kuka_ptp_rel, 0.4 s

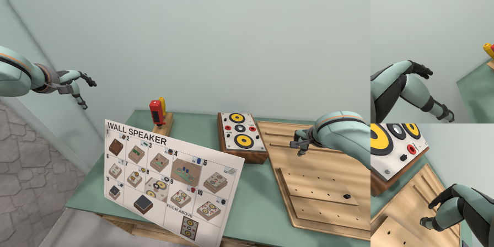R joints 52 70 -30 113 81 -109 83, 551 -337 122, -7 -21 -98, 99 -14 -4, 13, tips 12 22 105, 13 58 105, 6 37 62. L joints 75 110 -47 120 85 -66 77, 540 396 318, 34 6 -94, -92 -18 -35, 81, tips 13 8 104, 18 -86 105, 3 -87 105. Torso joints 164. Base. Head 9 29. Camera 205 14 524, 73 13 -67, 15 -99 -3

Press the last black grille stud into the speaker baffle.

R: PTP_REL {A1 -13.90, A2 14.08, A3 4.41, A4 7.03, A5 -1.34, A6 4.03, A7 9.05}
L: PTP_REL {A1 -0.01, A2 -0.07, A3 -0.01, A4 -0.07, A5 -0.02, A6 -0.01, A7 -0.03}
